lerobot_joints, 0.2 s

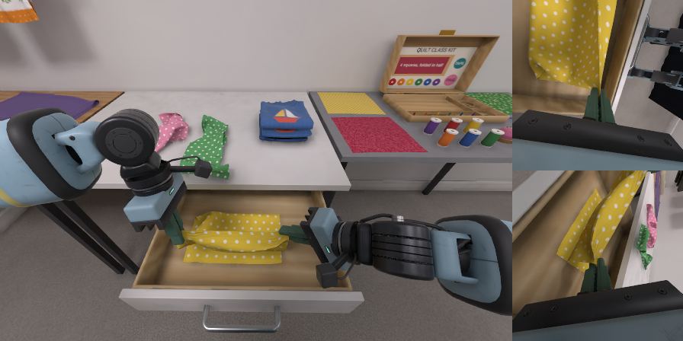R joints 103 54 -87 134 39 -40 -51, 470 -67 781, 46 67 -58, 32 48 82, 2. L joints 123 43 -83 113 104 -92 -19, 439 152 819, -22 -14 -97, -98 1 22, 2. Torso joints 266. Base. Head 0 42. Camera 240 0 1173, 74 0 -67, 0 -100 0
{"right_j1.pos": 103.5, "right_j2.pos": 54.1, "right_j3.pos": -86.9, "right_j4.pos": 133.8, "right_j5.pos": 39.4, "right_j6.pos": -40.2, "right_j7.pos": -51.4, "right_grip.pos": 2, "left_j1.pos": 122.7, "left_j2.pos": 43.1, "left_j3.pos": -83.2, "left_j4.pos": 113.1, "left_j5.pos": 104.4, "left_j6.pos": -92.0, "left_j7.pos": -19.1, "left_grip.pos": 2, "t1.pos": 265.8, "forward.pos": 0.0, "left.pos": 0.0, "turn_left.pos": 0.0, "pan.pos": 0.0, "tilt.pos": 42.0}

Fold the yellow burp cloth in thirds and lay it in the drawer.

{"right_j1.pos": 103.6, "right_j2.pos": 54.1, "right_j3.pos": -87.0, "right_j4.pos": 134.0, "right_j5.pos": 39.4, "right_j6.pos": -40.7, "right_j7.pos": -51.5, "right_grip.pos": 0, "left_j1.pos": 122.7, "left_j2.pos": 43.2, "left_j3.pos": -83.1, "left_j4.pos": 113.0, "left_j5.pos": 104.5, "left_j6.pos": -92.1, "left_j7.pos": -19.3, "left_grip.pos": 0, "t1.pos": 265.8, "forward.pos": 0.2, "left.pos": 0.0, "turn_left.pos": 0.0, "pan.pos": 0.0, "tilt.pos": 41.9}
